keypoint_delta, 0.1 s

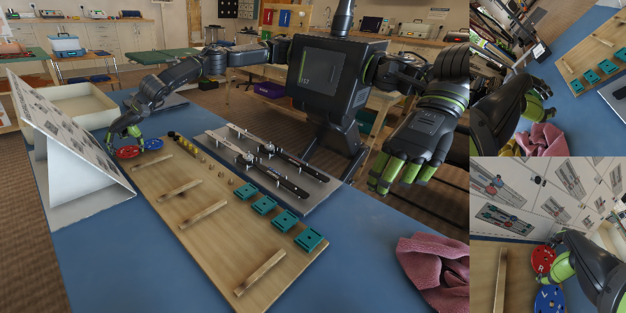R -330 412 647, -2 100 0, -98 -1 -19, 66, tips 15 6 125, 24 88 126, 7 88 125, -10 41 57, -21 41 52. L 280 260 328, 1 100 -1, 75 0 66, 24, tips 15 -27 125, 24 -67 125, 6 -67 125, -10 -40 66, -21 -39 60. Base. Camera 440, 2 55 84, 100 -4 0

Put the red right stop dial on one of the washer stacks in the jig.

R503484501485500497515501502t500509500i500496500m500494499r499501499l500500500 L500500500503500503497500497t500501500i500500499m500500500r500501500l501500500
